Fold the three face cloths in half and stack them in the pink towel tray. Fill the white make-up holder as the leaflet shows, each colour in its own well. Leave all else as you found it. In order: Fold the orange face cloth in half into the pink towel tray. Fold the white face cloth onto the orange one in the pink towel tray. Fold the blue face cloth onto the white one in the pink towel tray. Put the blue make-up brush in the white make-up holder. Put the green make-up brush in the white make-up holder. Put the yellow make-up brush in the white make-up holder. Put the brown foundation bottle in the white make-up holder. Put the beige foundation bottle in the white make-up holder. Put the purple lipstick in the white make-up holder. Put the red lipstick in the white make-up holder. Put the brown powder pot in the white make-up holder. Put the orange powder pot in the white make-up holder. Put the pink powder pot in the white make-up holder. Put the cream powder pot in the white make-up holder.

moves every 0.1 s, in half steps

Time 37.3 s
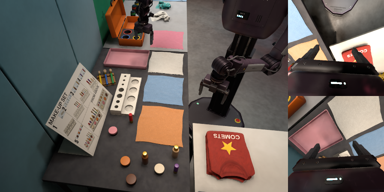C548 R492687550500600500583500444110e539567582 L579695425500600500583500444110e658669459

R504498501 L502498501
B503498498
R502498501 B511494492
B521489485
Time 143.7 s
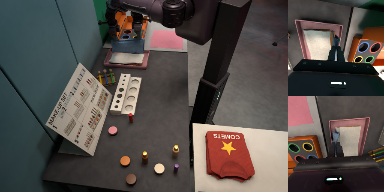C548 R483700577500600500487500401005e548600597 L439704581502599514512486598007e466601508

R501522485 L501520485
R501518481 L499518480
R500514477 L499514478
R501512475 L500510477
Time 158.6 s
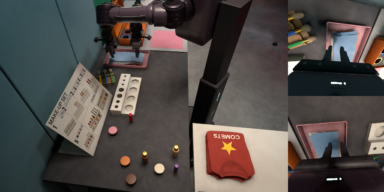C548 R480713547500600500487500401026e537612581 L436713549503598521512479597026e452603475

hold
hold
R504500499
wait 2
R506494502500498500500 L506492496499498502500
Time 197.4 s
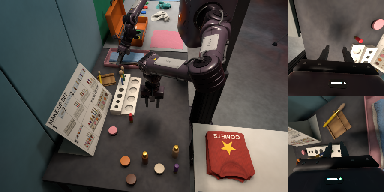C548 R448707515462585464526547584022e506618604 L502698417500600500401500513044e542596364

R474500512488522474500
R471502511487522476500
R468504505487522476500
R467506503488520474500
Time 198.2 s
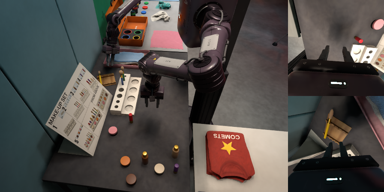C548 R432711517484588456569542559022e497621594 L502698417500600500401500513044e542596364

R464512500488520474500
R462510499487522476500
R465510498487522476500
R467512498488522474500
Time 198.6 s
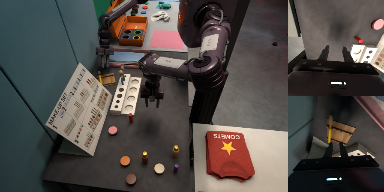C548 R424714516493586449585532542022e491624585 L502698417500600500401500513044e542596364

R465512496488522474500
R468512495487520476500
R473516492489518479500
R481520489491514484500
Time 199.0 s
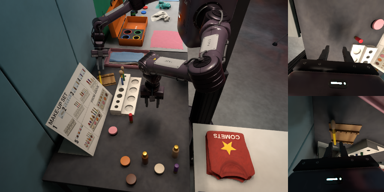C548 R416717514500581442594519527022e485626569 L502698417500600500401500513044e542596364

R489524483496508492500
R496528482
R500526483
R504520484
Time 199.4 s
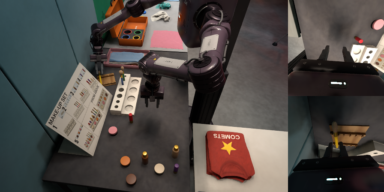C548 R414724510501581441595517525022e482629553 L502698417500600500401500513044e542596364

R506514489
R506508496
R506502500
hold
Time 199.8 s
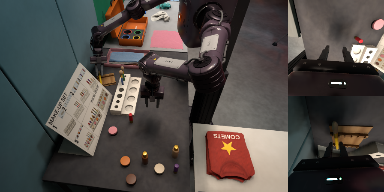C548 R414726509501581441595517525022e483630548 L502698417500600500401500513044e542596364

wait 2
R506496500
hold
R506498500
R506500500
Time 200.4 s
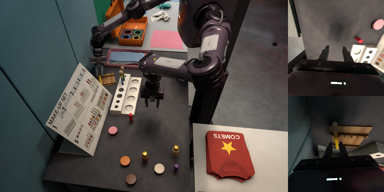C548 R414726509501581441595517525022e483630548 L502698417500600500401500513044e542596364

R508504496e501502503
R509506493e503504503
R510510491e505508491
R509514488
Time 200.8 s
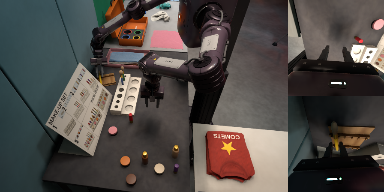C548 R415728507501581441595517525022e483631549 L502698417500600500401500513044e542596364

R508512490499502502500
R505508491
R506506494e505508487
R506502496e502504494
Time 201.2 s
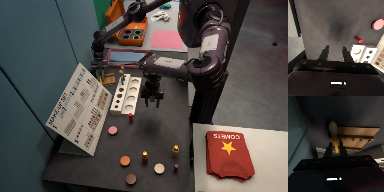C548 R415731505500581441595518524022e484633546 L502698417500600500401500513044e542596364

R506500500500500500500e501502498
Re501502496
hold
R506496502
hold
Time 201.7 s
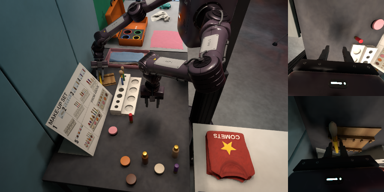C548 R415731504500581441595518524022e484633546 L502698417500600500401500513044e542596364

hold
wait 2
R509496503
R509494503
R508494503
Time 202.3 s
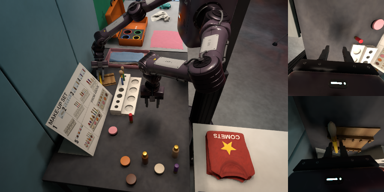C548 R415731505500581441595518524022e484633547 L502698417500600500401500513044e542596364

hold
hold
R506496500500500500495
hold
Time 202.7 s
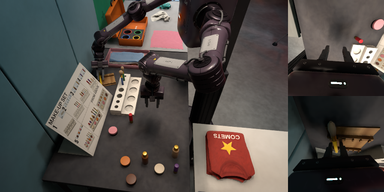C548 R416731504500581441595518524022e484632547 L502698417500600500401500513044e542596364

R506496502
hold
hold
R506496502500500500495
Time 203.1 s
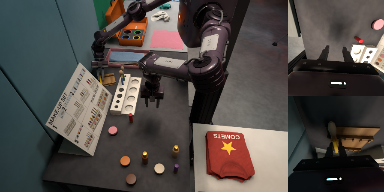C548 R415731505500581441595518524012e484633547 L502698417500600500401500513044e542596364

hold
R506496500500500500496
hold
hold
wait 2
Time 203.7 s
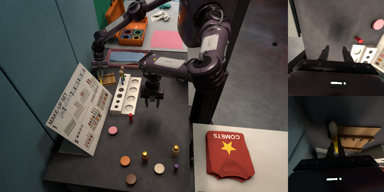C548 R416731504500581441595517524012e484633547 L502698417500600500401500513044e542596364

R508492503
R507488505
R509478505
R511468504
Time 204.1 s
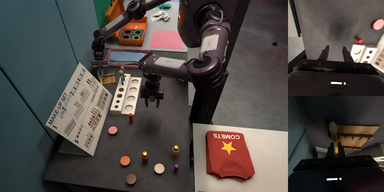C548 R416729505500581441595517524012e483631551 L502699417500600500401500513044e542596364

R514460503
R519460505499498502500
R519466505505490510500
R518474502510484519500
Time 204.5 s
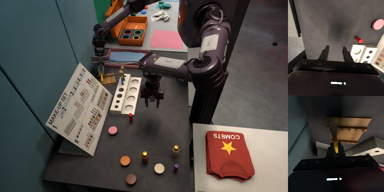C548 R419722505499582443594521527012e484626566 L502698417500600500401500513044e542596364

R517480500511480523500e505476540
R518482502510478525500
R520482503511480523500
R523482502513480524500
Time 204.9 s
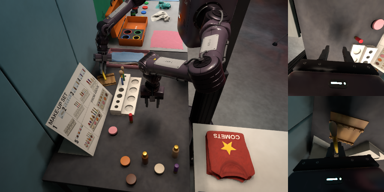C548 R422718506492586449583534544012e486621576 L502698417500600500401500513044e542596364

R523482502512480526500
R521482501512480526500
R521482501513478524500
R521482501513478524500
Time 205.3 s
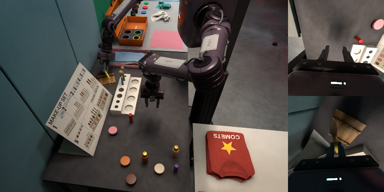C548 R427714506483588456567543560012e488617583 L502698417500600500401500513044e542596364

R522484504513480524500
R521484501512480526500
R521484501512480526500
R523486502513480524500
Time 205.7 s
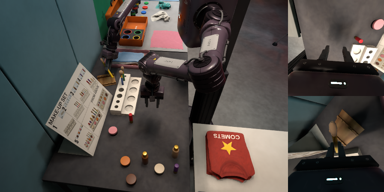C548 R431711506472588461548548574012e490614588 L502698417500600500401500513044e542596364

R523486502513480524500
R521486501512480526500
R523486500513480524500
R523488500511480523500
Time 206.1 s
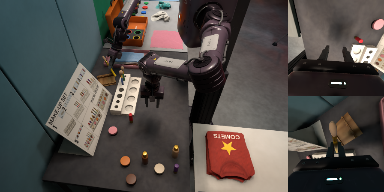C548 R436708506462585464526547584012e492612591 L502698417500600500401500513044e542596364

R523488500512478526500
R525488501512478526500
R525490501513480524500
R525490501513480524500
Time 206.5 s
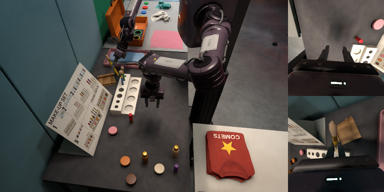C548 R441705506452580465503541591012e495612595 L502698417500600500401500513044e542596364

R526490499512480526500e505494508
R528492499510480525500
R528492499510480525500
R528494499512478526500
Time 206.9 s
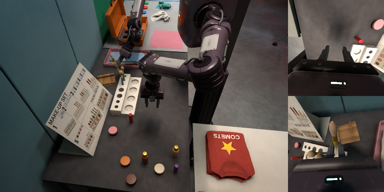C548 R447704506443573464481531593012e497611597 L502698417500600500401500513044e542596364

R528492499513478524500e510508508
R528492499513480524500e517518512
R529492498512480526500e517524511
R528494499512480526500e518526509
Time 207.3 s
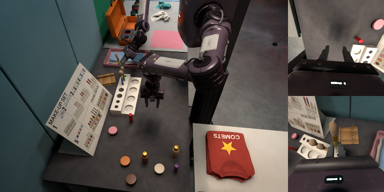C548 R453702505436566461462517591012e500614600 L502698417500600500401500513044e542596364

R526494499512480526500e518526509
R524496498510480525500e515526505
R520504499508486518500e510522502
R515514501505492510500e508522496
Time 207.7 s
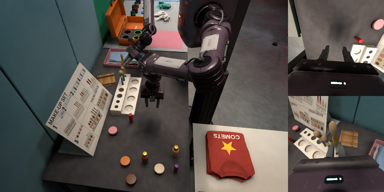C548 R457702505431558457448502586012e503620601 L502698417500600500401500513044e542596364

R509518499502496505500e506520496
R503516499e504518495
R502512501
R502508501
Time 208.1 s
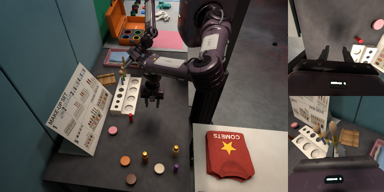C548 R458706505430557456447500585012e505623600 L502699417500600500401500513044e541596364

hold
hold
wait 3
R499500502
R497500501
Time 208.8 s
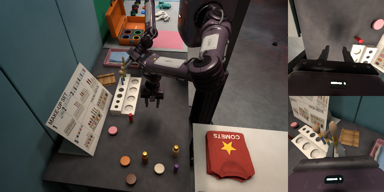C548 R458706505430557456447500585012e504624600 L502698417500600500401500513044e541596364

hold
hold
R501504498
R499508496
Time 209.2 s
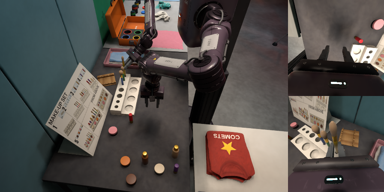C548 R457707505430557456447500585012e504624600 L502698417500600500401500513044e541596364

R501510496
R503510499
R502510501
R501510503
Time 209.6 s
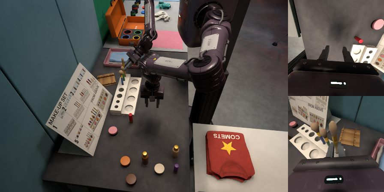C548 R457709504430557456447500585012e504625598 L502698417500600500401500513044e541596364

R502512501
R502510501
hold
R502500501
